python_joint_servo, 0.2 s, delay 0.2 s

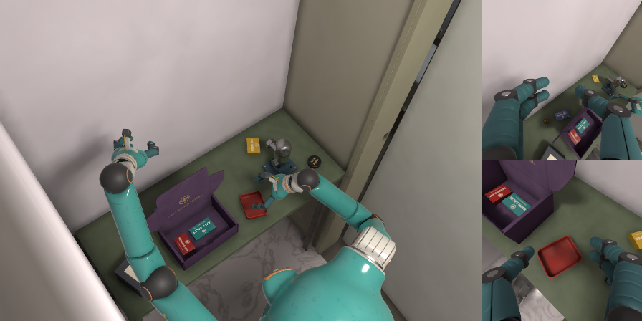R joints 16 37 7 130 48 -87 83, 452 -272 111, 59 30 -75, 54 -84 9, 86, tips 0 -52 145, 12 51 147, -12 51 146. L joints 101 22 -1 57 53 -92 75, 666 15 504, 50 -63 -59, -78 -63 0, 40, tips 0 29 146, 12 -27 147, -12 -27 147. Torso joints 472. Base. Camera -45 416 1660, 34 -41 -85, -73 -68 3
right.servo_j([0.281, 0.654, 0.128, 2.261, 0.838, -1.519, 1.449])
right.gripper.move(0.086)
right.move_thumb(0.000, -0.052, 0.145)
right.move_index(0.012, 0.051, 0.147)
right.move_middle(-0.012, 0.051, 0.146)
left.servo_j([1.758, 0.376, -0.022, 0.995, 0.919, -1.610, 1.305])
left.gripper.move(0.040)
left.move_thumb(0.000, 0.029, 0.146)
left.move_index(0.012, -0.027, 0.147)
left.move_middle(-0.012, -0.027, 0.147)
torso.move(0.472)
base.move(0.000, 0.000, 0.000)

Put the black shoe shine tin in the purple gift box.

right.servo_j([0.115, 0.669, 0.328, 2.282, 0.780, -1.500, 1.523])
right.move_thumb(0.000, -0.052, 0.146)
right.move_index(0.012, 0.050, 0.147)
left.move_index(0.012, -0.028, 0.147)
left.move_middle(-0.012, -0.028, 0.147)
